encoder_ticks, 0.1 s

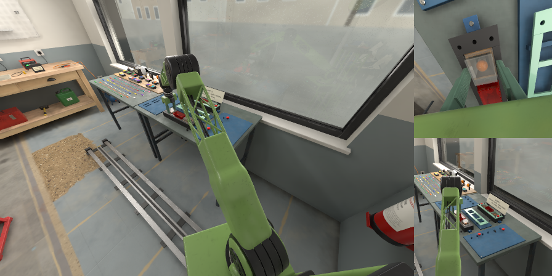R joints -10 54 64 0 62 -26, 1059 177 873, 0 0 -100, 59 -81 0, 54. Torso joints 546. Base. Head -16 42. Camera 20 172 1474, 71 -20 -67, -28 -96 0
1933,2666,2776,2048,2749,1755,54,546,0,0,2048,1866,2527

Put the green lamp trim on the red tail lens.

1933,2663,2773,2048,2754,1755,54,546,0,0,2048,1865,2527
